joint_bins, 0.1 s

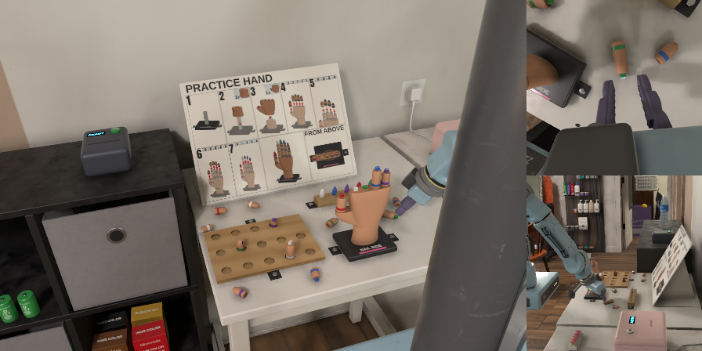R joints 67 45 46 130 -19 7 -60, 458 -142 42, 38 32 -87, 66 -75 1, 27. Torso joints 472. Base. Camera -216 359 608, 83 -23 -51, -28 -96 -3

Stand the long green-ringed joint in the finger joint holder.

127 128 127 128 128 127 128 97 128 128 128 128
